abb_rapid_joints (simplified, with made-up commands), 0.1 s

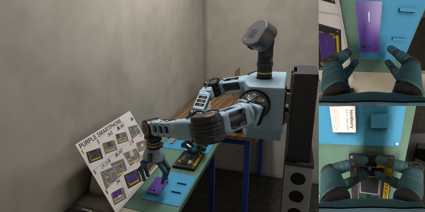R joints 80 16 -103 107 -110 93 93, 376 -42 827, 13 -25 -96, -99 -4 -12, 11, tips 19 -14 109, 19 14 109, -19 14 109, -19 -14 109. L joints 106 74 -120 111 -91 75 -142, 427 342 874, 0 0 -100, -100 -4 0, 63, tips 19 40 131, 19 -40 131, -19 -40 131, -19 40 131. Torso joints 672. Base. Camera -43 1345 1512, 38 -88 -29, -92 -39 -4
T_ROB_R: MoveAbsJ [80.3,16.0,-102.8,107.1,-110.4,93.3,92.9], v10, fine, tool0;
T_ROB_R: g_MoveTo 11.5;
T_ROB_R: Set_thumb [18.5,-13.9,109.2];
T_ROB_R: Set_index [18.6,13.7,109.0];
T_ROB_R: Set_middle [-18.6,14.2,109.0];
T_ROB_R: Set_ring [-18.6,-14.5,108.9];
T_ROB_L: MoveAbsJ [106.0,73.8,-119.7,111.1,-91.1,74.7,-141.6], v10, fine, tool0;
T_ROB_L: g_MoveTo 63.4;
T_ROB_L: Set_thumb [18.6,40.1,130.9];
T_ROB_L: Set_index [18.6,-39.5,131.1];
T_ROB_L: Set_middle [-18.6,-39.6,131.1];
T_ROB_L: Set_ring [-18.6,39.8,131.1];
Set_torso [671.6];
Set_base [0.0,0.0,0.0];

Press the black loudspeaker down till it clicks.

T_ROB_R: MoveAbsJ [79.9,16.1,-103.5,107.0,-111.4,92.6,92.9], v30, fine, tool0;
T_ROB_R: g_MoveTo 11.8;
T_ROB_R: Set_thumb [18.5,-14.1,109.3];
T_ROB_R: Set_index [18.6,13.6,109.0];
T_ROB_R: Set_middle [-18.6,14.1,108.9];
T_ROB_R: Set_ring [-18.6,-14.1,108.9];
T_ROB_L: g_MoveTo 63.9;
T_ROB_L: Set_thumb [18.6,39.5,130.9];
T_ROB_L: Set_index [18.6,-39.1,131.1];
T_ROB_L: Set_middle [-18.6,-39.2,131.0];
T_ROB_L: Set_ring [-18.6,39.4,131.0];
Set_base [-0.1,0.1,0.0];
